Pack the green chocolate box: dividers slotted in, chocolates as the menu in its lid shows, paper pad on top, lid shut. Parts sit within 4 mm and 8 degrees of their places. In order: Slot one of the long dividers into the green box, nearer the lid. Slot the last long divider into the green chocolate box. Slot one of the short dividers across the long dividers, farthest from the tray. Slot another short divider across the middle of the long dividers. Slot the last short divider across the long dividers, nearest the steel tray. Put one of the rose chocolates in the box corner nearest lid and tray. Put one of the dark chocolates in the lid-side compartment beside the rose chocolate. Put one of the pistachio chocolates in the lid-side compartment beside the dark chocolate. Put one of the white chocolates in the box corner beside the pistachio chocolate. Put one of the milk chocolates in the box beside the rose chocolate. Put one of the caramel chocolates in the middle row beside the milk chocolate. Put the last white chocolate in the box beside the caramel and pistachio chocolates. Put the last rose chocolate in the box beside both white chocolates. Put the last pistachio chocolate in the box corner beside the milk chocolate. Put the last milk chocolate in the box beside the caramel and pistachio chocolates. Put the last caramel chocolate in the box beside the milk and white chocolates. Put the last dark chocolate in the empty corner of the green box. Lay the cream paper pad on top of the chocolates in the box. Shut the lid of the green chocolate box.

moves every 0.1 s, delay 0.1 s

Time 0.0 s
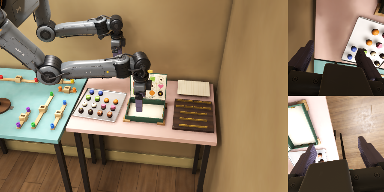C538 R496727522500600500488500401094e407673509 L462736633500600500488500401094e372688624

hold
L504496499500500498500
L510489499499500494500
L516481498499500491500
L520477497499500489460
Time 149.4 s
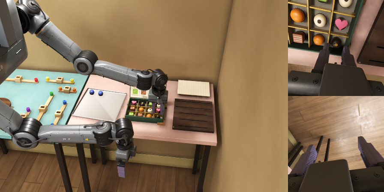C538 R480766465500600500478500403094e390712460 L517770557500600500599500488029e431698562

L500496501500500500497
hold
L500500500500500500497
hold
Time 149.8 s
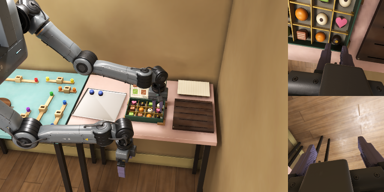C538 R480766465500600500478500403094e390712460 L517766557500600500599500488023e431699563

L500500500500500500497
hold
hold
B498502496
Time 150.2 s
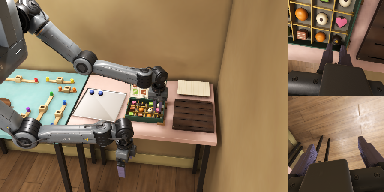C538 R480766465500600500478500403094e390712460 L517766557500600500599500488017e431699563

B493507487
B486514473
B479522459
B473528447
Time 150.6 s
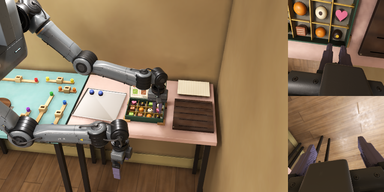C538 R474766462500600500472500404094e386712462 L516766552500600500598500482017e430699563

B469533438
B466537432
B465539428
B465539428
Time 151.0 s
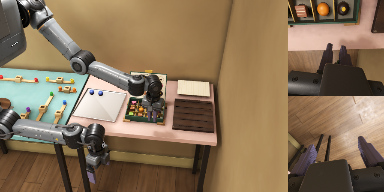C538 R451766456500600500454500411094e365712472 L509766536500600500593500463017e428699563

B467537431
B469534437
B473529446
B479523457
